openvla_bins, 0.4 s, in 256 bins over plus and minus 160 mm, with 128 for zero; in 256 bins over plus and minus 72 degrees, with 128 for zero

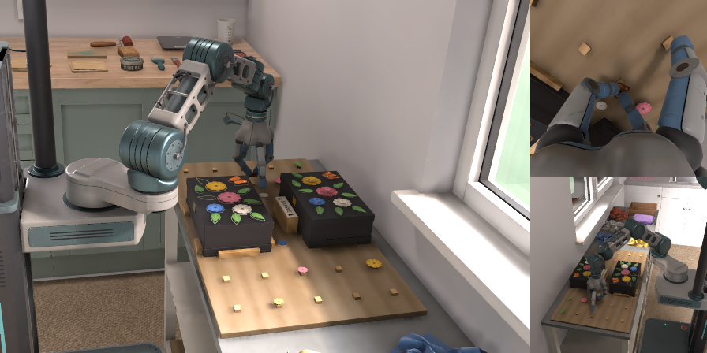R -37 -19 1896, -7 91 42, 95 -6 30, 4, tips 0 -11 156, 106 0 151, 0 12 156, -106 0 151. Base. Camera 837, 7 -91 -42

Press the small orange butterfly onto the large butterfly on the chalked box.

124 96 77 129 113 121 0 128 128 128 130 128 127 128 128 128 127 128 127 128 128 128
